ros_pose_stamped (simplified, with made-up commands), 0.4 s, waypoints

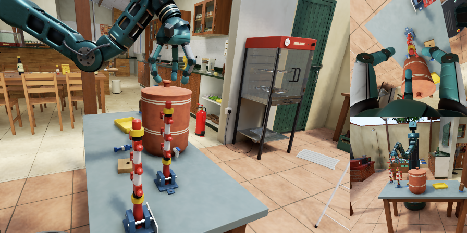R 554 -256 386, 0 0 -100, -49 87 0, 67, tips 0 -43 153, 36 21 152, -36 21 153. Base. Camera 312 -816 456, 40 87 -30, 91 -40 4
pose: {position: {x: 0.5536, y: -0.2559, z: 0.3864}, orientation: {x: 0.254, y: -0.967, z: 0.001, w: 0.000}}
gripper: {position: 0.0673}
thumb: {thumb_x: 0.0000, thumb_y: -0.0428, thumb_z: 0.1527}
index: {index_x: 0.0360, index_y: 0.0208, index_z: 0.1525}
middle: {middle_x: -0.0358, middle_y: 0.0207, middle_z: 0.1527}
base: {forward: 0.0000, left: 0.0000, turn_left: 0.000}

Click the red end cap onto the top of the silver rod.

pose: {position: {x: 0.5490, y: -0.2861, z: 0.4454}, orientation: {x: 0.254, y: -0.967, z: 0.000, w: 0.000}}
gripper: {position: 0.0995}
thumb: {thumb_x: 0.0000, thumb_y: -0.0578, thumb_z: 0.1527}
index: {index_x: 0.0500, index_y: 0.0288, index_z: 0.1525}
middle: {middle_x: -0.0508, middle_y: 0.0287, middle_z: 0.1527}
base: {forward: 0.0002, left: 0.0000, turn_left: 0.000}
